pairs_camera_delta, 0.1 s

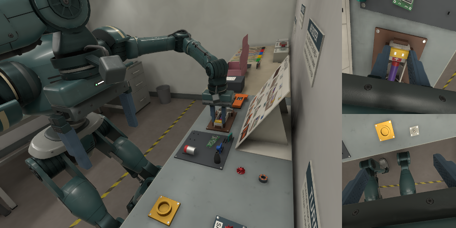R -108 44 328, 16 86 48, -47 49 -73, 110. L 193 22 737, 15 87 48, -86 -11 49, 30. Base. Camera 445, -16 -86 -48

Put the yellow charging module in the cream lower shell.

L: position x=+0 y=+0 z=+0 grip=+15 | base forward=+0 left=+0 turn_left=+0.0
